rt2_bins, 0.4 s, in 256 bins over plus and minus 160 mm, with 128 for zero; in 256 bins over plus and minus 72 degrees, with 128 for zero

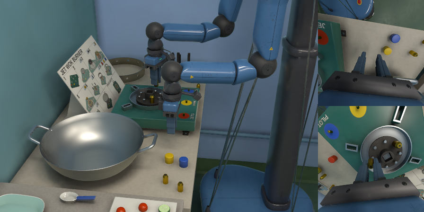R 458 -58 133, 0 -1 -100, 51 86 0, 18. L 393 271 102, 0 -1 -100, 18 98 -1, 31. Base. Camera 409 1467 866, 2 -87 -49, -100 -1 -2

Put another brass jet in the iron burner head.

0 130 131 119 128 128 128 255 136 203 113 128 128 112 172 128 128 128
